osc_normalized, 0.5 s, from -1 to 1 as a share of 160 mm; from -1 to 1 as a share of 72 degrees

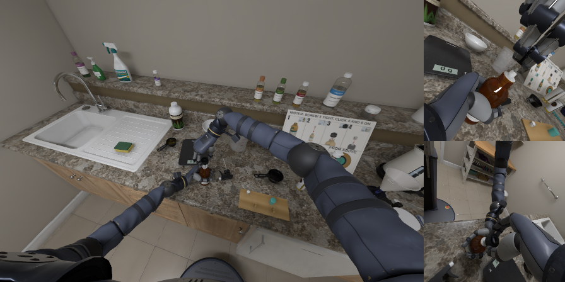R 515 97 1100, 0 0 -100, -63 78 0, 26, tips 15 24 124, 23 65 125, 6 66 125, -10 43 55, -22 41 51. L 520 70 977, 10 -95 -31, -99 -11 1, 17, tips 15 -22 123, 22 -57 124, 5 -53 125, -12 -63 121, -27 -75 108. Base. Head 8 45. Camera 131 11 1616, 70 10 -71, 14 -99 0

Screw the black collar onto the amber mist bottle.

[-0.024, -0.003, -0.167, 0.030, 0.016, -0.001, 0.76, 0.000, 0.000, 0.000, 0.000, 0.000, 0.000, 0.000, 0.000, 0.000, 0.000, 0.000, 0.000, 0.000, 0.000, 0.000, 0.000, 0.000, 0.000, 0.000, 0.000, 0.000, 0.96, 0.000, 0.000, 0.000, 0.000, 0.000, 0.000, 0.000, 0.000, 0.000, 0.000, 0.000, 0.000, 0.000, 0.000, 0.000, 0.000, 0.000, 0.000, 0.000, 0.000]
